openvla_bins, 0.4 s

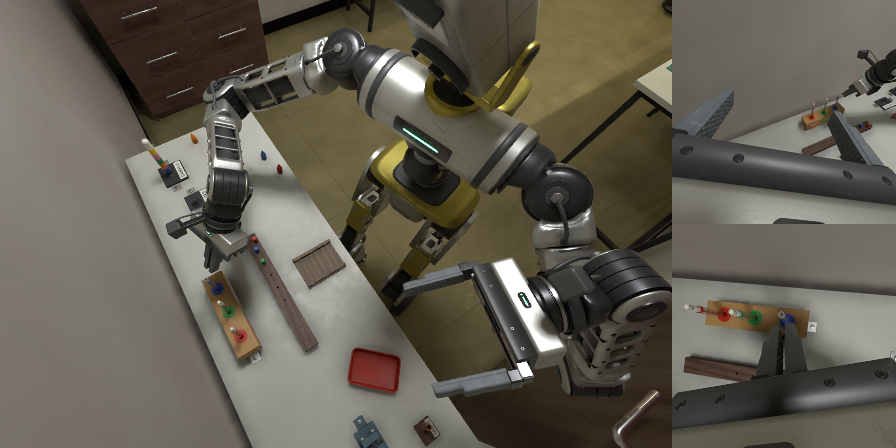R -265 86 689, -36 73 58, -78 -58 25, 5. L 106 127 376, -94 30 17, -11 -73 68, 110. Base. Camera 1634, 3 -43 -90

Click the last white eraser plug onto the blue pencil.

117 141 123 128 128 128 0 128 128 128 128 128 128 255 128 128 128
